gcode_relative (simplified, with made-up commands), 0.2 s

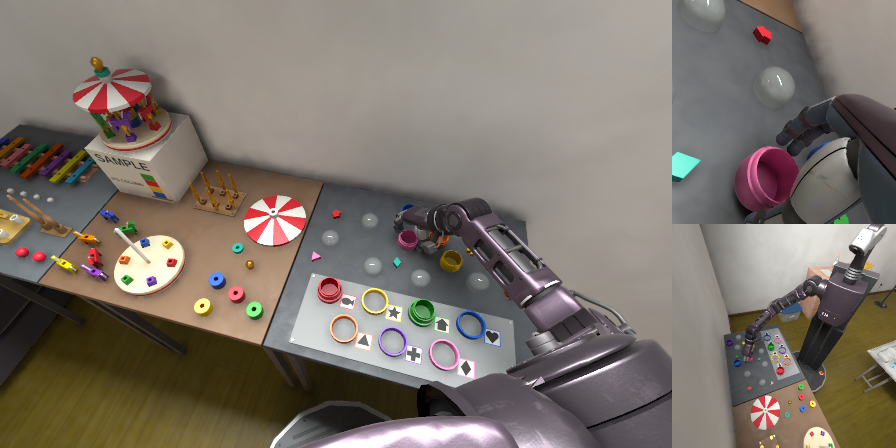R 454 -338 33, -1 0 -100, 96 27 0, 57, tips 12 4 105, 20 74 106, 6 73 106, -8 34 55, -18 33 50. Base. Head -20 54. Camera 119 -28 678, 55 -20 -81, -34 -94 0

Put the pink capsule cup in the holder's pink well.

G91 G1 X-0.4 Y-0.1 Z-1.7 A0.0 B0.0 C0.0 S49.1
M100 (thumb) 0.3 1.9 0.0
M100 (index) 0.0 -2.0 0.0
M100 (middle) 0.0 -2.5 0.0
